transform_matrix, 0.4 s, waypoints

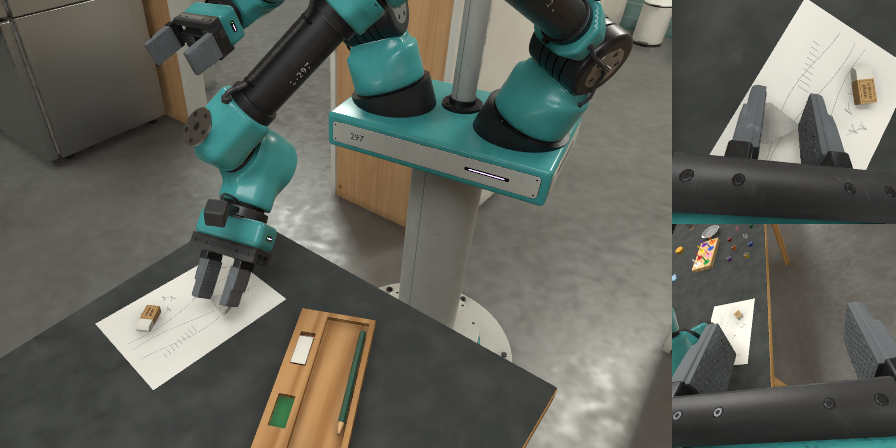R 491 -301 247, 94 -13 -32, -17 -98 -11, 94. L 708 -69 42, 73 11 -68, 15 -99 0, 31. Camera 1061 321 549, -68 -40 -61, -51 86 0
right matrix: 0.295 -0.173 0.940 0.491 -0.163 -0.978 -0.130 -0.301 0.942 -0.115 -0.317 0.247; gripper: 0.094
left matrix: 0.672 0.151 0.725 0.708 0.101 -0.989 0.112 -0.069 0.734 -0.002 -0.679 0.042; gripper: 0.031

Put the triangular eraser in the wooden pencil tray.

right matrix: 0.295 -0.174 0.940 0.491 -0.163 -0.978 -0.130 -0.301 0.942 -0.115 -0.317 0.247
left matrix: 0.693 -0.106 0.714 0.711 -0.071 -0.994 -0.078 -0.050 0.718 0.003 -0.696 0.058; gripper: 0.029
